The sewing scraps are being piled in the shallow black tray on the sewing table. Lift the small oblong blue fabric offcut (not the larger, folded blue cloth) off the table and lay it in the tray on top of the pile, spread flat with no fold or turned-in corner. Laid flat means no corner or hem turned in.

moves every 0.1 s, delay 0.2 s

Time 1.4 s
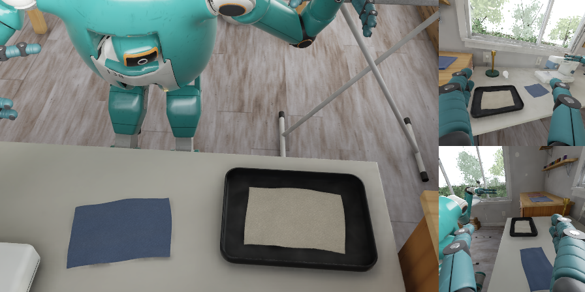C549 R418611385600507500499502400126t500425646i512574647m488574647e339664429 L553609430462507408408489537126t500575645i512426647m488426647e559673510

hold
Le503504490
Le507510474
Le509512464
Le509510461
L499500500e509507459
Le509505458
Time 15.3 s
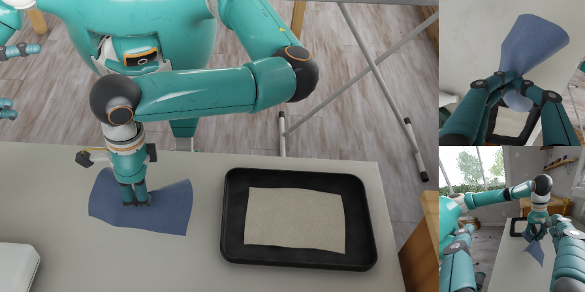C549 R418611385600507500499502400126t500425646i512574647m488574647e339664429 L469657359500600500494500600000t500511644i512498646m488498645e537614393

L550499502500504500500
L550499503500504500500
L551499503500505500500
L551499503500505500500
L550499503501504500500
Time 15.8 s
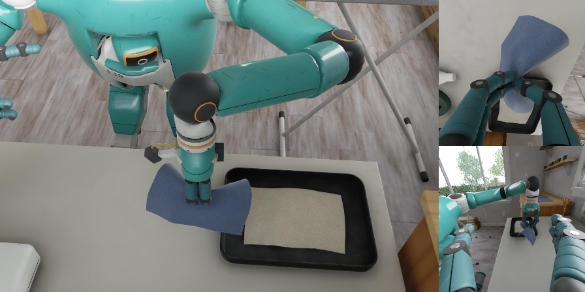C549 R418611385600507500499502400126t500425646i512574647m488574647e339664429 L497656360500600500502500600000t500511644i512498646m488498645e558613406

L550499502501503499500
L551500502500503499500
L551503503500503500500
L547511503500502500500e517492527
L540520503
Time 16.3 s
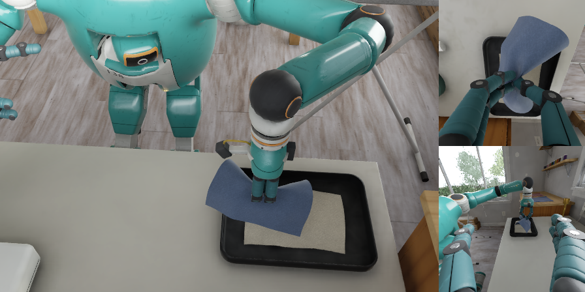C549 R418611385600507500499502400126t500425646i512574647m488574647e339664429 L525656361500600500510500600000t500511644i512498646m488498645e571609421

L525528504500501499500
L510534505
L502531509
L501524513
L501519512
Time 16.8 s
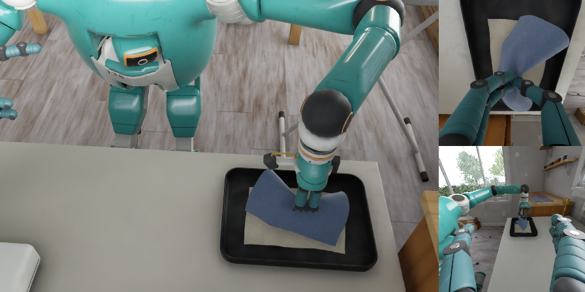C549 R418611385600507500499502400126t500425646i512574647m488574647e339664429 L539670363500600500512500599000t500511644i512498646m488498645e576610428

L501517508
L500515505
L500513503
L500507501
hold
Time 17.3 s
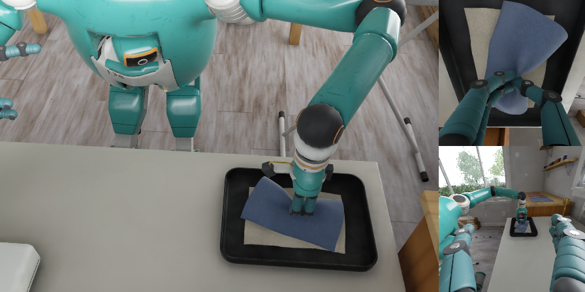C549 R418611385600507500499502400126t500425646i512574647m488574647e339664429 L540680368501600500512500599000t500511644i512498646m488498645e578611431

hold
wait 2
L500499499t500492496i500505497m500505497
Lt500504500i500491501m500491501
L500498500t500522502i500472502m500471502
L500497500t500530502i500465502m500465502
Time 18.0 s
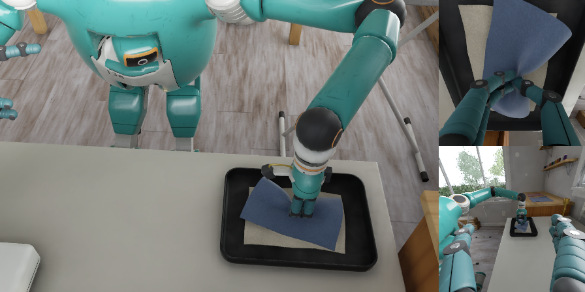C549 R418611385600507500499502400126t500425646i512574647m488574647e339664429 L540681368500600500512500599000t500511644i512498646m488498645e578611431

L500496500t500526500i500473500m500471500
L500495500499500500500t500514499i500483499m500483499
L499488501497500500500
L499481502494500498500t500501500
L499476503490500497500
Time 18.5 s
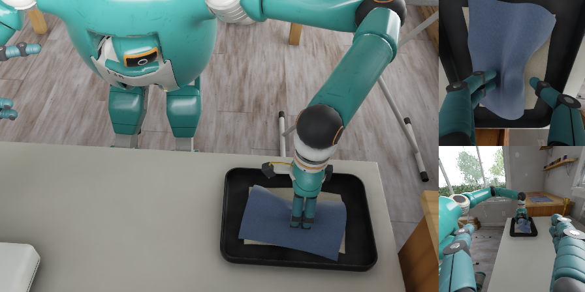C549 R418611385600507500499502400126t500425646i512574647m488574647e339664429 L540678368500600499512501599062t500541645i512463647m488461647e578609432

L498473504486500496500
L498474506485500495500
L498475508485500495500
L497475509485500495500
L497475510486500496500
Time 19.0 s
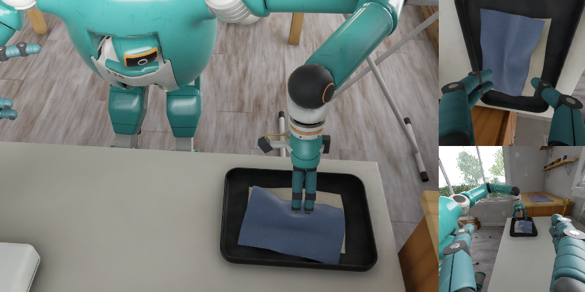C549 R418611385600507500499502400126t500425646i512574647m488574647e339664429 L539665370507597476512523597065t500541645i512460647m488459647e581599444

L496477511488500497500
L496481511491500497500
L498488507
L500496502499500500500
L500500500
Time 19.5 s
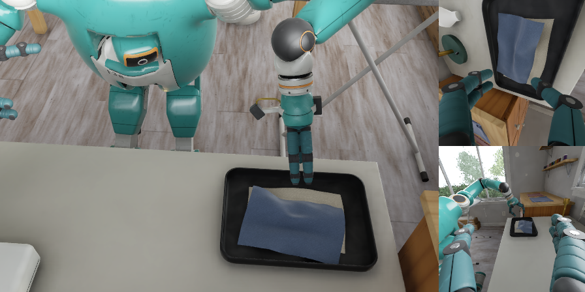C549 R418611385600507500499502400126t500425646i512574647m488574647e339664429 L537653375513588455515543589065t500541645i512460647m488459647e581591455

hold
L500502499501500500500t500496500i500504500m500504500
L499511494506501502500t500488500i500512500m500512500
L499521488511501503500t500488500i500512500m500512500
L499525486514501504500t500488500i500512500m500512500
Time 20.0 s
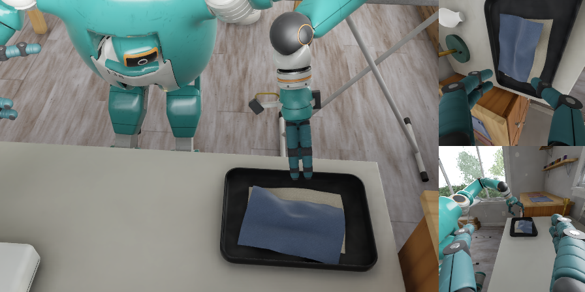C549 R418611385600507500499502400126t500425646i512574647m488574647e339664429 L537653375513589456515542590061t500539645i512462647m488461647e581593453

L499525488516501505500t500488500i500512500m500512500
L499525490517502505500t500498500i500503500m500502500
L498525491516502505500t500494498i500506498m500506498e494520471
L498524492514501504500t500499500i500501500m500502500e494517476
L499522494511501503500t500494499i500505499m500505499e493515479
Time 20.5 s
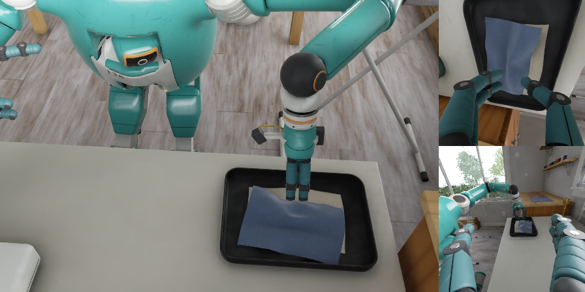C549 R418611385600507499499502400126t500425646i512574647m488574647e339664429 L536667369504599484515515598031t500524645i512477647m488476647e579605436

L500520497508501502500t500491498i500507499m500507499
L500516498504500501500t500500501i500501500m500500501
L500510500t500497500i500503500m500503500
Lt500503502i500498501m500499501
L500500500
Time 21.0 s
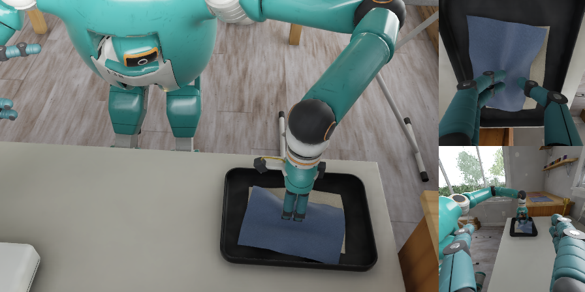C549 R418611385600507500499502400126t500425646i512574647m488574647e339664429 L536678367500600500516500599020t500518645i512482646m488481646e577611429

hold
hold
L500502500
L500505500
L500506500
L500506500
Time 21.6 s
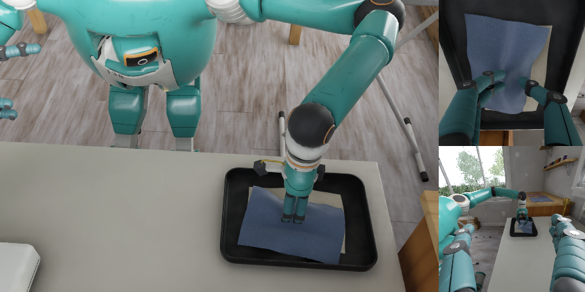C549 R418611385600507500499502400126t500425646i512574647m488574647e339664429 L536678367500600499516501599021t500520646i512481646m488481647e577611429

L500506500
L500505500
L500505500
L500506500
L500506500
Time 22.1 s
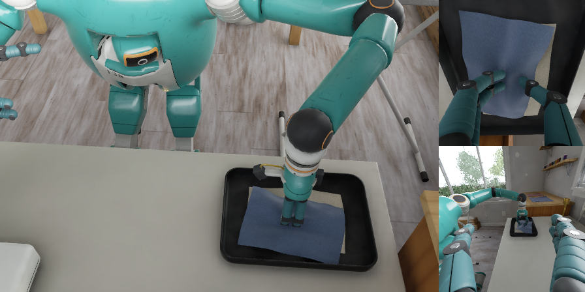C549 R418611385600507500499502400126t500425646i512574647m488574647e339664429 L536682367500600499516501599021t500520646i512481646m488481647e577612429

L500505500
L500505500
L501506500
L500500500
hold
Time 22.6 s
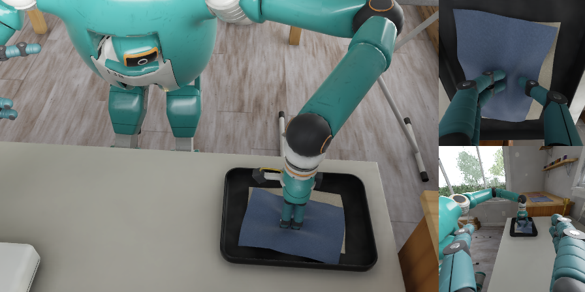C549 R418611385600507500499502400126t500425646i512574647m488574647e339664429 L536684367500600499516501599021t500520646i512481646m488481647e577613429

Lt500501500
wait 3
L501502500
L501503500
hold
hold
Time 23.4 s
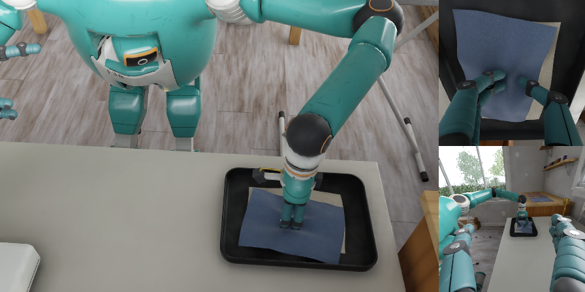C549 R418611385600507500499502400126t500425646i512574647m488574647e339664429 L536684367500600499516501599022t500520645i512481646m488481647e577613429

L500494501499501500500t500510500i500490500m500490500
L500485501497501499500t500518500i500482500m500482500
L499475502492500498500t500514500i500486500m500485500
L498471504488500496500t500506500i500493500m500493500
L498470506485500495500i500499500m500499500
L498471507483500496500t500499500
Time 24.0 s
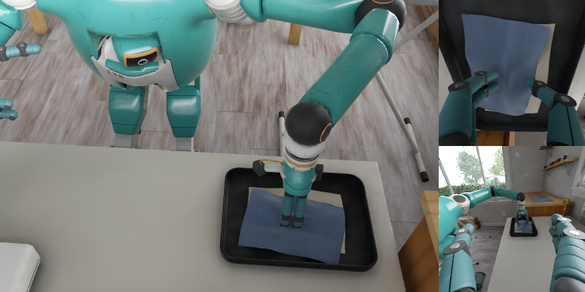C549 R418611385600507500499502400126t500425646i512574647m488574647e339664429 L536676367502600491516509598052t500535645i512467647m488467647e579608434

L498472509483500496500
L497473511484500495500
L496475512487500496500
L496478512490500498500
L498487508495500499500
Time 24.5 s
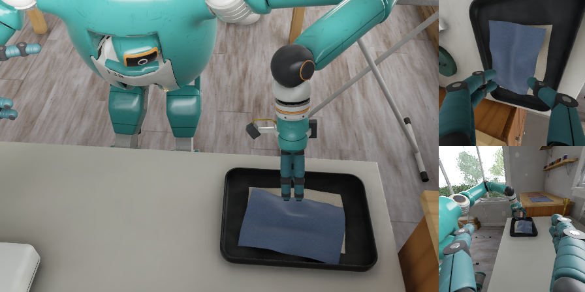C549 R418611385600507500499502400126t500425646i512574647m488574647e339664429 L534660372510591461518537591051t500535645i512466647m488467647e581596448

hold
hold
hold
hold
hold
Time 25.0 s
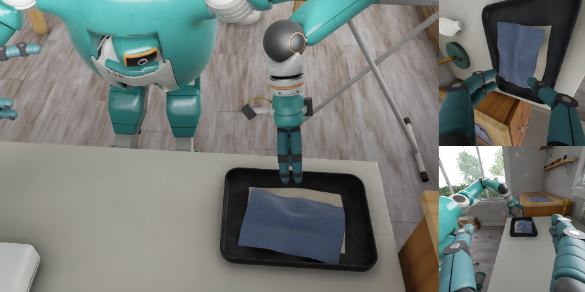C549 R418611385600507500499503400126t500425646i512574647m488574647e339664429 L534656374511589455519543588051t500535645i512466647m488467647e581593452

hold
hold
hold
hold
hold
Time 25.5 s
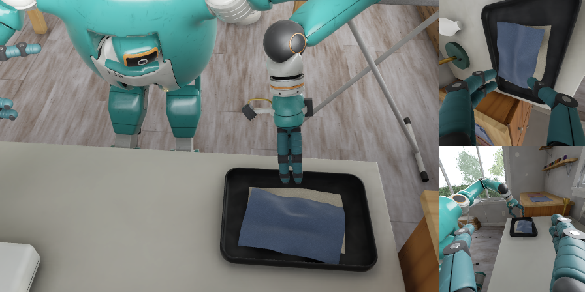C549 R418611385600507500499502400126t500425646i512574647m488574647e339664429 L534656374511589455519543589051t500535645i512466647m488467647e581593452

hold
hold
hold
hold
hold
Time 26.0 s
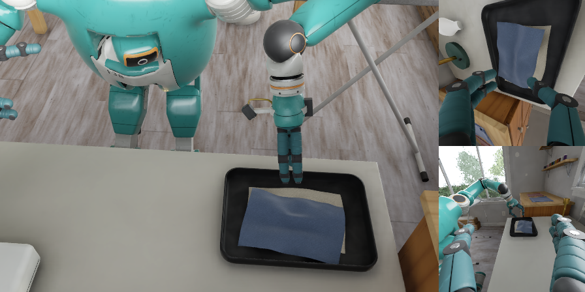C549 R418611385600507500499502400126t500425646i512574647m488574647e339664429 L534656374511589455519543589051t500535645i512466647m488467647e581593452

done
